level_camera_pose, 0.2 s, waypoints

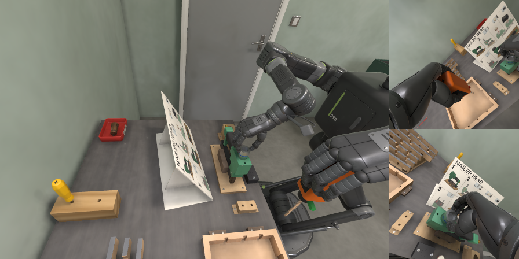R 214 443 403, -3 100 0, -100 -3 -9, 29, tips 15 24 124, 21 69 126, 4 66 125, -13 62 122, -28 64 109. L 257 257 170, 0 100 0, 100 -1 -10, 36, tips 16 -21 125, 22 -71 125, 4 -72 125, -12 -65 122, -28 -68 109. Base. Camera 675, 6 67 74, 100 -8 0
R554611351497600500400497491029t500500500i500500500m500500500r500500500l500500500 L564564293500600500600499490036t500500500i500500500m500500500r500500500l500500500 B500500500

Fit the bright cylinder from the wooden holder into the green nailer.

R554612351497600500400497491014t501512497i499490498m500497499 L564564293500600500600500490020t503459484i499525492m500515494
